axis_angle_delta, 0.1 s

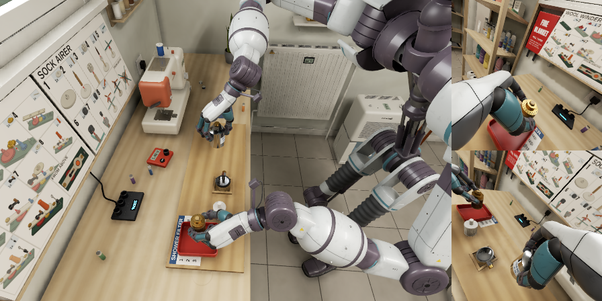R 568 -211 194, 0 0 -100, 99 16 0, 49, tips 21 17 153, 30 86 154, 6 89 155. L 690 104 134, 55 -61 -57, -74 -67 0, 23, tips 21 -28 153, 22 -87 155, 9 -56 78. Camera 701 465 850, -17 -66 -74, -97 23 1

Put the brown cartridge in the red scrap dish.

right position: 0.0 0.0 0.1; gripper: 3.4; thumb: 0.2 3.5 -0.8; index: -0.1 -2.1 -0.6; middle: 0.1 -1.4 -0.4
left position: 0.0 0.0 -2.1; rotation: 0.14 -0.65 0.75 0.4; gripper: 0.8; thumb: 0.2 -2.3 -0.5; index: 0.4 2.3 -0.5; middle: 0.0 0.0 0.1
